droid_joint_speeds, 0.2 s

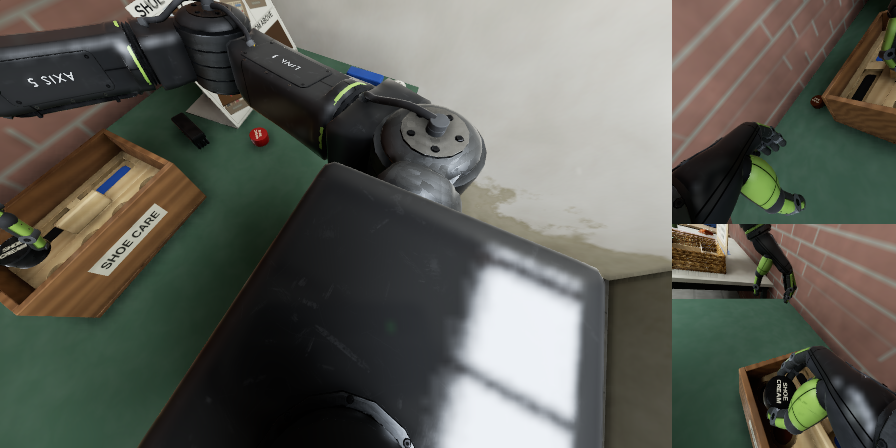R joints 89 17 -81 77 -88 58 -157, 536 78 178, -23 23 -94, 74 68 -2, 44, tips 15 16 124, 24 75 126, 6 76 126, -10 43 56, -22 42 51. L joints 95 50 -83 67 94 -65 -9, 630 330 200, 0 0 -100, -91 42 0, 75, tips 15 -2 125, 21 -92 125, 4 -92 125, -13 -92 122, -27 -92 108. Torso joints 361. Base. Head -63 66. Camera 51 -51 506, 18 -36 -91, -89 -45 0

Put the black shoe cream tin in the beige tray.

[-0.04, -0.37, 0.04, -0.48, 0.12, 0.03, -0.38, 0.69, 0.005, -0.002, -0.005, 0.000, 0.000, 0.000, 0.000, 0.000, 0.000, 0.000, 0.000, 0.000, 0.000, 0.000, 0.000, 0.00, 0.00, 0.00, 0.01, -0.01, 0.00, 0.01, 0.21, 0.000, 0.000, 0.000, 0.000, 0.000, 0.000, 0.000, 0.000, 0.000, 0.000, 0.000, 0.000, 0.000, 0.000, 0.000, 0.000, 0.000, 0.000, 0.00, 0.00, 0.00]
